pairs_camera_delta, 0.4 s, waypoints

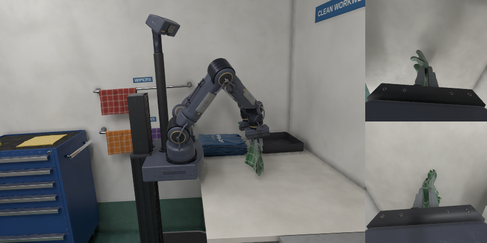R 395 142 1253, 20 93 30, -98 19 7, 11. L 396 111 1386, 20 97 13, 98 -20 -5, 7. Base. Camera 1420, -7 -97 -22

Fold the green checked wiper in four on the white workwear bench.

R: position x=+7 y=-26 z=+6 rotation rx=-0.3 ry=+1.6 rz=-3.7 grip=-5 | L: position x=+9 y=-27 z=+5 rotation rx=-0.2 ry=+0.6 rz=-4.0 grip=-3 | base forward=+0 left=+0 turn_left=+0.0
